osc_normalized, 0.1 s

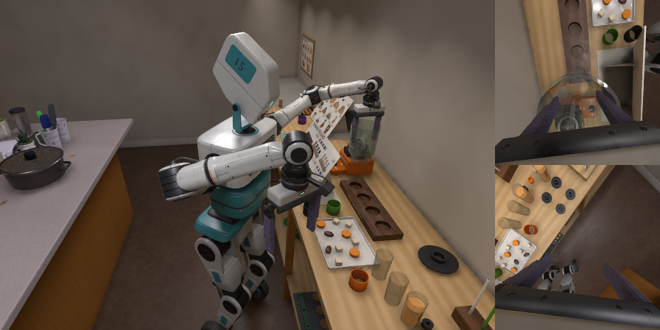R 431 -359 362, 0 0 -100, -42 -91 0, 128. L 420 500 276, 0 0 -100, -79 -62 0, 90. Base. Camera 651 -913 932, -46 73 -51, 85 52 -2

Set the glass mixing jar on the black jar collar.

[0.000, 0.000, 0.000, 0.000, 0.000, 0.000, -1.00, -0.020, 0.069, 0.025, 0.000, 0.000, 0.000, -0.64, 0.000, 0.000, 0.000]
